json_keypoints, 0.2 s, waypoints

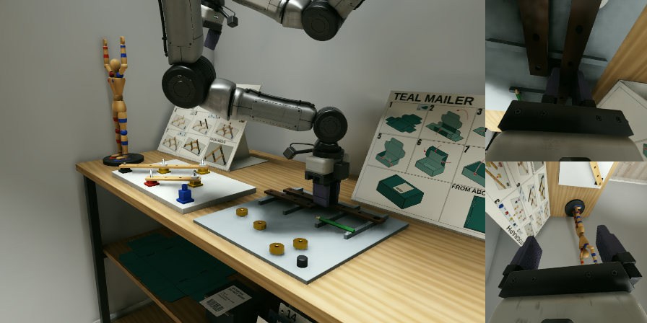R 494 237 396, 15 35 -93, -85 53 6, 94. L 113 -70 32, 0 0 -100, 62 -78 0, 23. Camera -702 146 336, 97 -3 -25, -3 -100 -1
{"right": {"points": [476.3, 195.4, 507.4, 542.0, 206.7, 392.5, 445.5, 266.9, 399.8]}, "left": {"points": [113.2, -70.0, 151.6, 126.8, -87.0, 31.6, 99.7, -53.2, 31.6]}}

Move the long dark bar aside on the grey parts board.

{"right": {"points": [476.2, 195.5, 507.5, 542.0, 206.8, 392.6, 445.5, 267.1, 399.8]}, "left": {"points": [112.0, -72.0, 156.6, 118.5, -79.9, 36.6, 106.0, -64.3, 36.6]}}
